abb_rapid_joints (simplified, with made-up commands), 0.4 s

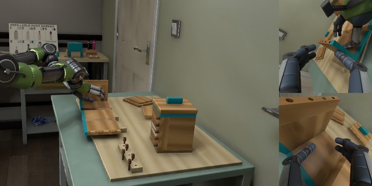R joints -38 28 59 31 -53 48, 639 235 870, 75 30 -59, 60 -69 40, 50, tips 0 -35 145, 12 33 146, -12 33 146. L joints 35 9 87 48 -101 -43, 593 330 938, 81 -55 -20, -45 -36 -82, 48, tips 0 32 146, 12 -33 146, -12 -33 146. Torso joints 661. Base. Camera 312 -1055 1296, 37 89 -28, 93 -37 6
T_ROB_R: MoveAbsJ [-38.1,27.9,58.9,31.4,-52.6,48.0], v10, fine, tool0;
T_ROB_R: g_MoveTo 50.4;
T_ROB_R: Set_thumb [0.0,-34.6,145.1];
T_ROB_R: Set_index [11.5,32.9,146.4];
T_ROB_R: Set_middle [-11.5,32.9,146.4];
T_ROB_L: MoveAbsJ [35.4,9.4,87.4,47.7,-100.6,-43.4], v10, fine, tool0;
T_ROB_L: g_MoveTo 47.9;
T_ROB_L: Set_thumb [0.0,32.3,145.6];
T_ROB_L: Set_index [11.5,-32.7,146.5];
T_ROB_L: Set_middle [-11.5,-32.7,146.5];
Set_torso [660.7];
Set_base [0.0,0.0,0.0];

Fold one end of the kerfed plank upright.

T_ROB_R: MoveAbsJ [-39.4,22.9,73.5,19.6,-65.6,53.2], v150, fine, tool0;
T_ROB_R: g_MoveTo 53.8;
T_ROB_R: Set_thumb [0.0,-36.1,145.8];
T_ROB_R: Set_index [11.5,33.3,146.4];
T_ROB_R: Set_middle [-11.5,33.3,146.4];
T_ROB_L: MoveAbsJ [40.1,5.5,85.1,60.3,-100.6,-35.3], v150, fine, tool0;
T_ROB_L: g_MoveTo 42.6;
T_ROB_L: Set_thumb [0.0,28.7,144.8];
T_ROB_L: Set_index [11.5,-29.7,146.5];
T_ROB_L: Set_middle [-11.5,-29.7,146.5];
Set_base [-0.1,0.1,0.0];
